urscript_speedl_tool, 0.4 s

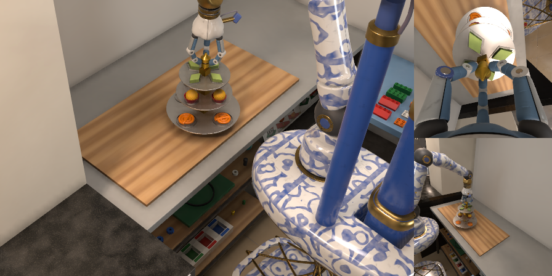R 30 951 1280, -3 100 1, -5 1 -100, 24, tips 0 -20 146, 18 10 146, -18 10 145. Base. Camera 1188, 3 71 71, 100 -4 0

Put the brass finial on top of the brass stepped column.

speedl(in_tool([0.000, 0.000, 0.010, 0.00, 0.00, 0.04]), a=5)
rq_move(237)
set_thumb([0.000, 0.000, 0.000])
set_index([0.003, -0.002, 0.002])
set_middle([0.000, 0.000, 0.000])
set_base([0.000, 0.000, 0.000])
